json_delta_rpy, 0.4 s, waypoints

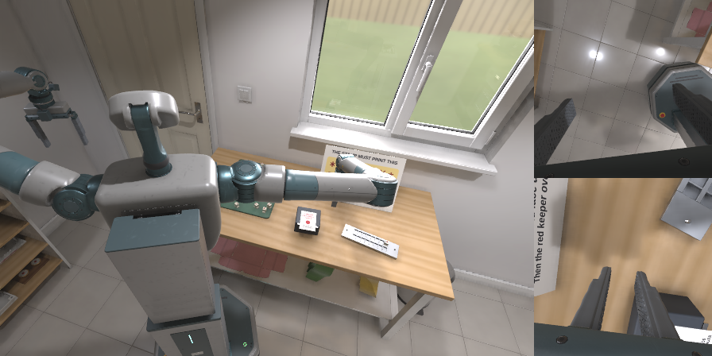R 302 -712 113, 0 0 -100, -94 34 0, 32. L 475 439 457, 0 0 -100, 0 -100 0, 128. Base. Camera -543 -174 1112, 72 -16 -67, -18 -98 4

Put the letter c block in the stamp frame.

{"right": {"position": {"x": 120.4, "y": 111.9, "z": 4.0}, "rotation": {"roll": 0.2, "pitch": -0.1, "yaw": 10.6}}, "left": {"position": {"x": 0.2, "y": 0.3, "z": -0.4}, "rotation": {"roll": -0.1, "pitch": 0.0, "yaw": 0.0}}}
